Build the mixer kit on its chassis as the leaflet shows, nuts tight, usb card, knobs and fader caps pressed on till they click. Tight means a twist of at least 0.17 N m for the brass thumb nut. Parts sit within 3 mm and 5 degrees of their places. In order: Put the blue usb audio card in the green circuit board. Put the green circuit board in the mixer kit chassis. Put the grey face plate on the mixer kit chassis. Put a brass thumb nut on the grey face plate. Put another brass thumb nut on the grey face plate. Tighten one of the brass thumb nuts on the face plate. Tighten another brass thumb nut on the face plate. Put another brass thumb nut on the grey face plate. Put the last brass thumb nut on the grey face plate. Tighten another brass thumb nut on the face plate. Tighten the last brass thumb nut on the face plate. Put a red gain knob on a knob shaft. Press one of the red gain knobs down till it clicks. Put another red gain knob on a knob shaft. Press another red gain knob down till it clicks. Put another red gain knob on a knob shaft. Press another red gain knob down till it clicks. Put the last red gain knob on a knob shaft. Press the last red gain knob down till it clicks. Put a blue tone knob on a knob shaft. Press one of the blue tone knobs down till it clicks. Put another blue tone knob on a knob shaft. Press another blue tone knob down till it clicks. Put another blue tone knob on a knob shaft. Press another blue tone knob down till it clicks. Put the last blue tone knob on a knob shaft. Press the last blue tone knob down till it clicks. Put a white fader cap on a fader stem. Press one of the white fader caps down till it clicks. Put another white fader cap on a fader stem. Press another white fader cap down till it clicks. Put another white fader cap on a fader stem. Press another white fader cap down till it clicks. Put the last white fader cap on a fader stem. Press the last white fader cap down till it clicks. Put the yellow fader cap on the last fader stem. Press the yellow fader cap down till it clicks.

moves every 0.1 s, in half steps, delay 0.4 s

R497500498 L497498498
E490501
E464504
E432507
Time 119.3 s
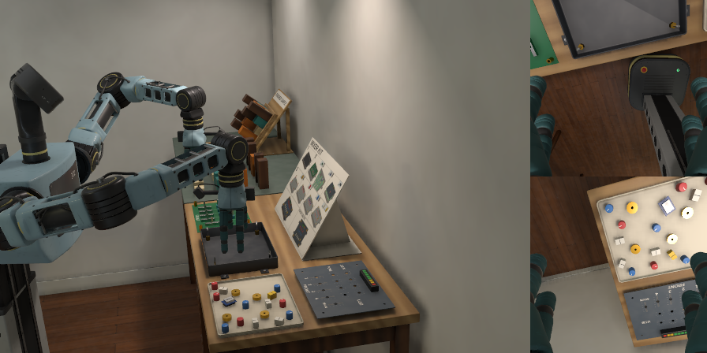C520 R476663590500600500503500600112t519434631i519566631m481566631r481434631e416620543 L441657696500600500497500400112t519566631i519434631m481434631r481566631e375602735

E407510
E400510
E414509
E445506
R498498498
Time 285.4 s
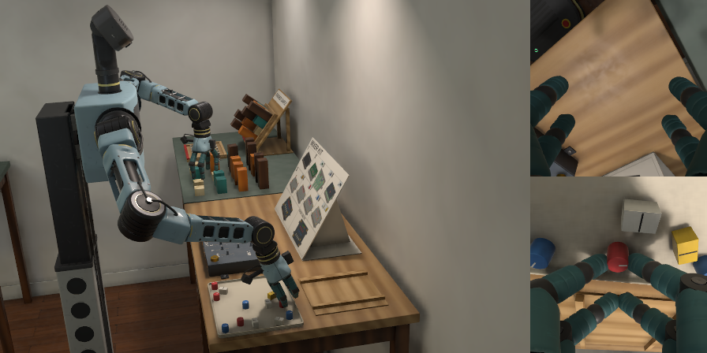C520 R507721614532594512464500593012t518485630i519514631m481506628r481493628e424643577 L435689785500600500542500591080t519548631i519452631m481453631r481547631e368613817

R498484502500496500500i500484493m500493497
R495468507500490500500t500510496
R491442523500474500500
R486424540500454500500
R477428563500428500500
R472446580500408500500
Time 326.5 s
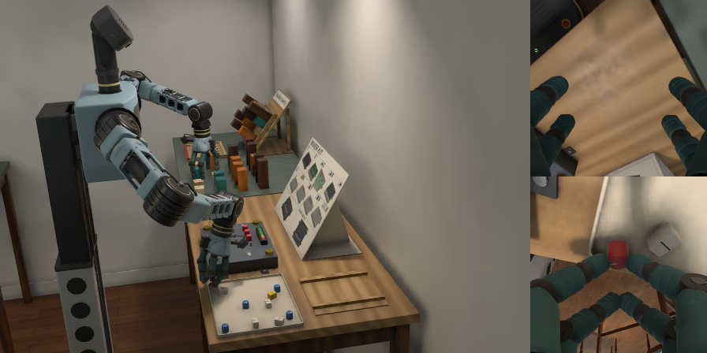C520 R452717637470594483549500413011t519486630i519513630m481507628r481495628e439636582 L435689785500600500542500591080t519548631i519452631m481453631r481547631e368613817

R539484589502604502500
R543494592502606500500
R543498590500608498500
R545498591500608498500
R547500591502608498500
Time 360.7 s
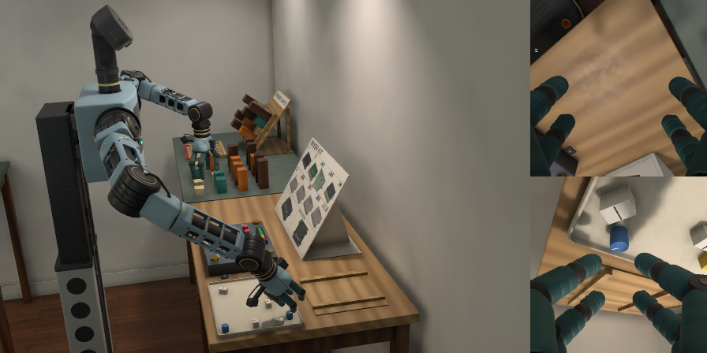C520 R508714599541583539431500572025t518479631i519521631m481520631r481480631e423625570 L435689785500600500542500591080t519548631i519452631m481453631r481547631e369613817

R503520505500502498500
R501522504
R498518502
R498514500
Rt500504500i500495500m500496500r500505500
hold
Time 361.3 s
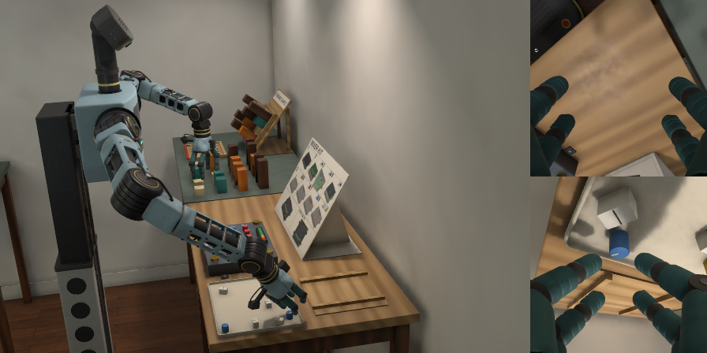C520 R509717600541583539432500573025t518479631i519521631m481520631r481480631e425627571 L435689785500600500542500591080t519548631i519452631m481453631r481547631e369613817

R498500500t500504500i500495500m500495500
Rt500504500i500495500m500495500r500505500
Rt500504500i500496500m500496500
Rt501500500i500498499m500499500r500501500
Rt500504498i500492496m500494497r500506497
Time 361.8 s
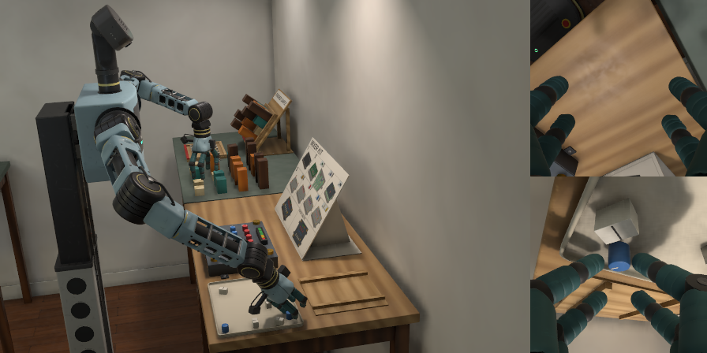C520 R509720600542582539432500573019t518482631i519518631m481518631r481483631e425629571 L435689785500600500542500591080t519548631i519452631m481453631r481547631e368613817

Rt500508497i500485494m500489495r500511495
Rt500510496i500484493m500487494r500513494
Rt500510496m500490495r500510495
Rt500511496i500485494m500492497r500508497
Rm500493497r500507497
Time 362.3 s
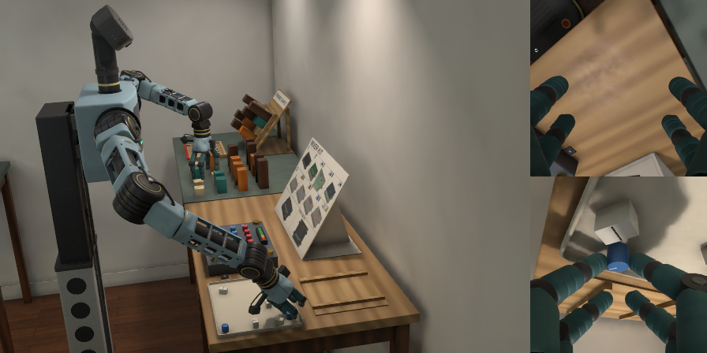C520 R509720600542582539432500573014t519484631i519515631m481513630r481487630e425629571 L435689785500600500542500591080t519548631i519452631m481453631r481547631e369613817

R498494502
R495482503
R493464513500498500500
R483438535500494500500
R473420564500488500500
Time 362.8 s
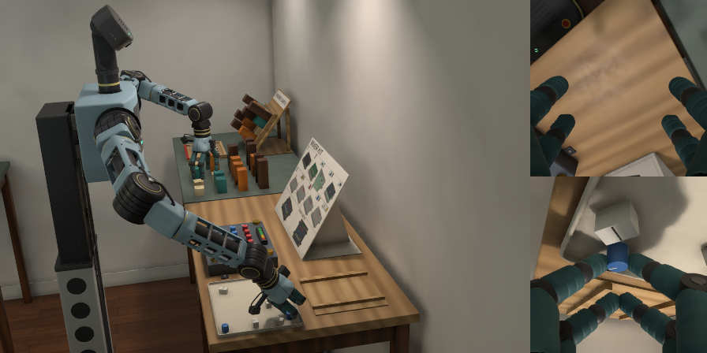C520 R509720600542582539432500573012t519485630i519514631m481506628r481494628e425629571 L435689785500600500542500591080t519548631i519452631m481453631r481547631e369613817

R458428596500482500500
R447450620502476500500
R443474633502474500500
R442490637502474500500
R441498639502474500500
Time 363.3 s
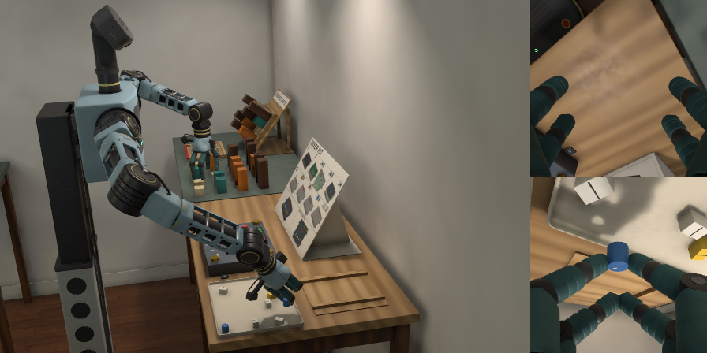C520 R507711606541582539430501571012t519486630i519514631m481506628r481494628e423622569 L435689785500600500542500591080t519548631i519452631m481453631r481547631e369613817

R442498637502474500500
R442498635500474500500e532544523
R442498635500474500500
R442498635500474500500t500509497i500483493
R440498635502474500500
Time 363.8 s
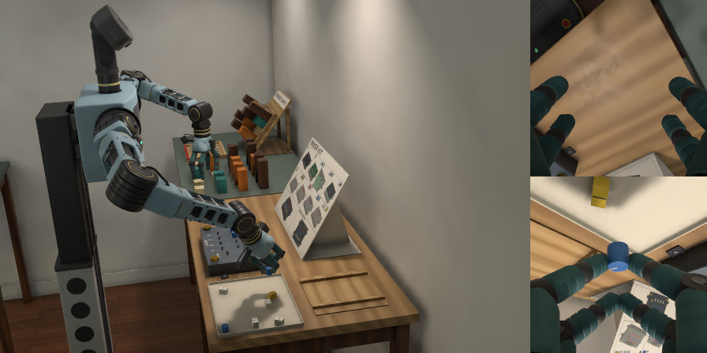C520 R495704635532583546418500557012t519486630i519514631m481506628r481494628e423622569 L435689785500600500542500591080t519548631i519452631m481453631r481547631e369613817

R441498633502474500500
R443498631500474500500
R446498626500476500500
R450498614500478500500e541554571
R460498586502484500500
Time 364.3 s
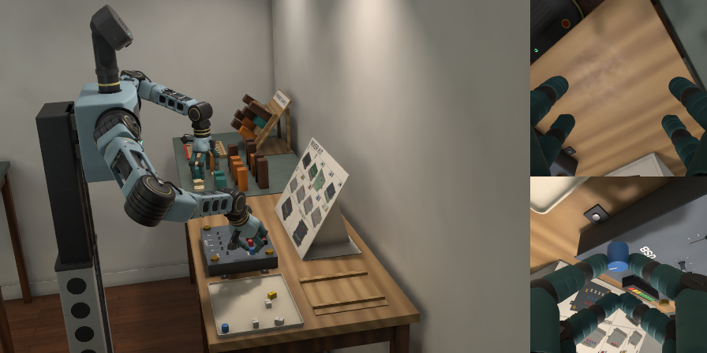C520 R481704666522583552408500539012t519485630i519514631m481506628r481494628e431634576 L435689785500600500542500591080t519548631i519452631m481453631r481547631e369613817

R473498556502488500500
R485498525
R493500507500498500500
hold
hold
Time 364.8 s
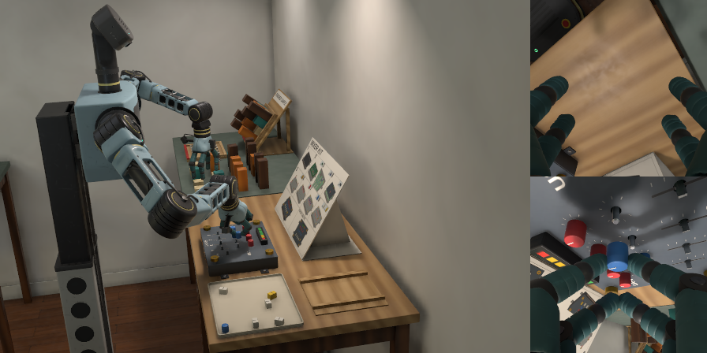C520 R470704694512583555402500522012t519485630i519513631m481506628r481494628e440648591 L435689785500600500542500591080t519548631i519452631m481453631r481547631e369613817

hold
hold
R498504500
R498508500
R498512500
R498512498
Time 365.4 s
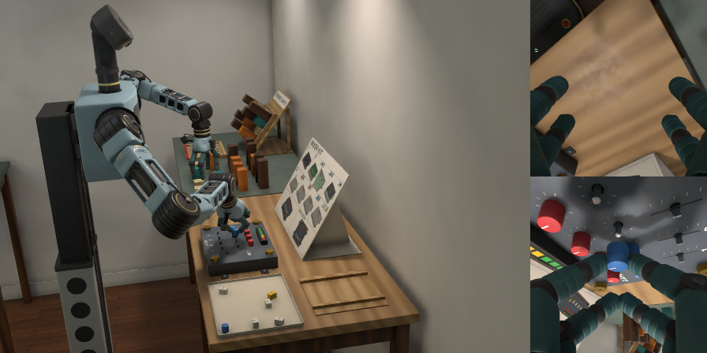C520 R468704697511583555402500519012t519485630i519513631m481506628r481494628e441650594 L435689785500600500542500591080t519548631i519452631m481453631r481547631e369613817

R498510498500502500500
R498508498t500510496i501484494
R498510500
R498512500
R498512500
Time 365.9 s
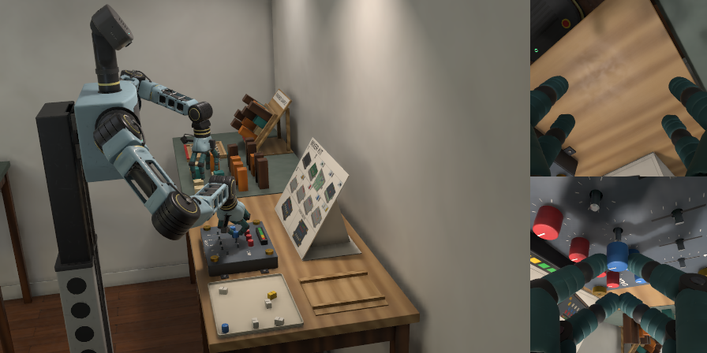C520 R468707697511583555402500519012t519485630i519513631m481506628r481494628e441651594 L435689785500600500542500591080t519548631i519452631m481453631r481547631e369613817

R498512498
R498508498
Ri501484493
hold
hold
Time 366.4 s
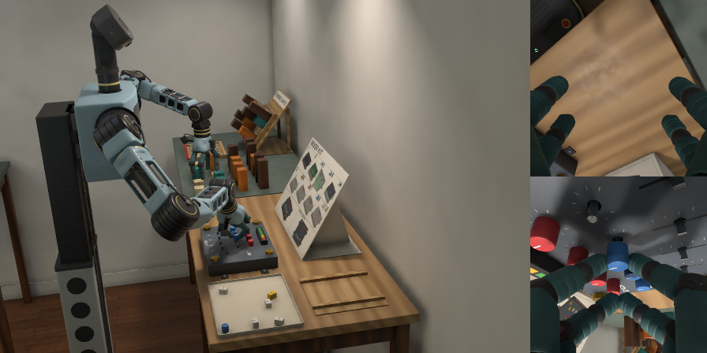C520 R468709697511583555402500520012t519485630i519514631m481506628r481494628e440652595 L435689785500600500542500591080t519548631i519452631m481453631r481547631e369613817

R498500500
hold
Rt500505498i501491496m500496498r500504498
R498500498t500501500i500499500m500499500r500501500
Rt500498500i500502500m500502500r500498500
Rt500496500i500504500m500504500r500496500
